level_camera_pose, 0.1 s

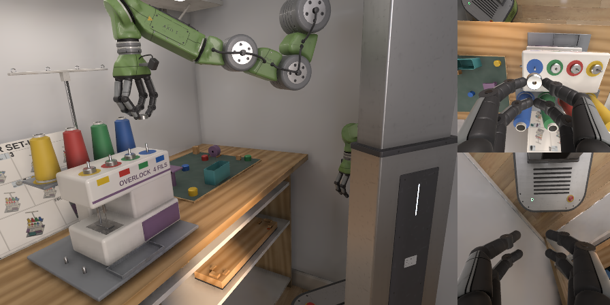R 480 549 1189, 0 100 0, -95 0 -32, 40, tips 18 -28 146, 18 28 147, -18 28 147, -18 -28 147. L -252 102 806, -2 100 1, -54 0 -84, 23, tips 18 20 146, 18 -19 146, -18 -8 142, -18 7 142. Base. Camera 1236, -2 27 96, 100 7 0
R620637547500600500405500468040t500500500i500500500m500500500r500500500 L437525452498600501446500416023t500500500i500500500m500500500r500500500 B500500500

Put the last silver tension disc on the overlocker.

L437528451498600501446500416008t500491497i500514496r500499500
